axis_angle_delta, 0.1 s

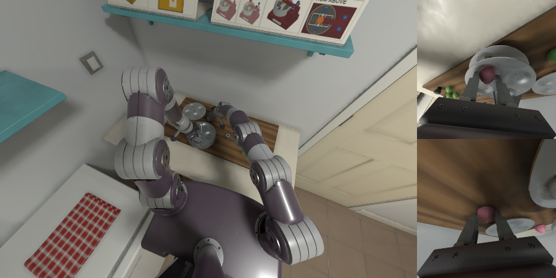R 623 195 43, 34 41 -85, -77 64 0, 39. L 406 209 107, 25 -31 -92, 77 64 0, 33. Base. Head 18 57. Camera 10 23 767, 51 16 -84, 30 -95 0

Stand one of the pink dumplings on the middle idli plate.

right position: 0.0 0.0 0.0
left position: -0.1 0.0 0.0; gripper: 4.3
base: 0.0 0.0 0.0
